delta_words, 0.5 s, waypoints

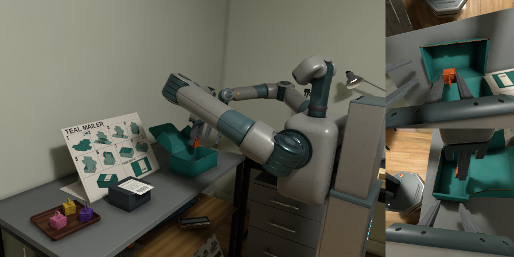R 123 476 1502, -27 90 -34, -79 0 61, 59. L 29 462 1425, -18 98 13, -58 0 -81, 35. Camera 1369, 1 27 96, 100 -5 0

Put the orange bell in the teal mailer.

R left 1 tipaway 0 L right 8 down 90 away 11 tipaway 1 cw 2 tipleft 1 close 6
